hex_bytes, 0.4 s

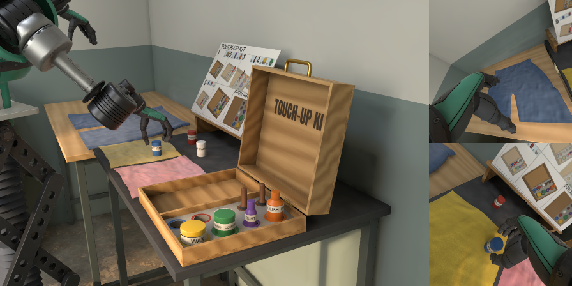R -225 450 1426, 1 100 0, 87 -1 49, 50, tips 15 14 124, 21 79 125, 4 80 125, -12 80 122, -28 82 109. L -538 126 1724, 0 100 0, -67 0 -74, 96, tips 15 12 123, 21 -106 124, 4 -106 125, -13 -107 122, -28 -104 102. Base. Camera 509, -1 31 95, 100 3 0

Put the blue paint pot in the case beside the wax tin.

7F67F6885800800800797800800800800800800800800800800800800800800800800800800800800800000800800800800800800800800800800800800800800800800800800
